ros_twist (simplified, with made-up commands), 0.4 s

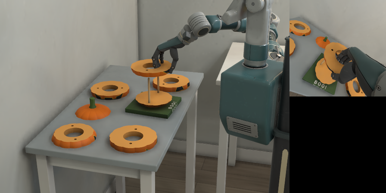R 471 -117 177, 11 10 -99, 95 28 13, 38, tips 15 19 124, 21 75 125, 4 69 125, -12 74 121, -28 68 109. Base. Camera -504 1350 841, 54 -74 -41, -81 -58 -2

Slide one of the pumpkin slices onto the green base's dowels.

twist: {linear: {x: -0.013, y: -0.009, z: -0.007}, angular: {x: -0.01, y: -0.03, z: -0.02}}
gripper: {position: 0.023}
thumb: {thumb_x: 0.000, thumb_y: 0.000, thumb_z: 0.000}
index: {index_x: 0.000, index_y: 0.000, index_z: 0.000}
middle: {middle_x: 0.000, middle_y: 0.000, middle_z: 0.000}
ring: {ring_x: 0.000, ring_y: 0.000, ring_z: 0.000}
little: {little_x: 0.000, little_y: 0.000, little_z: 0.000}
cmd_vel: {linear: {x: 0.000, y: 0.000}, angular: {z: 0.000}}
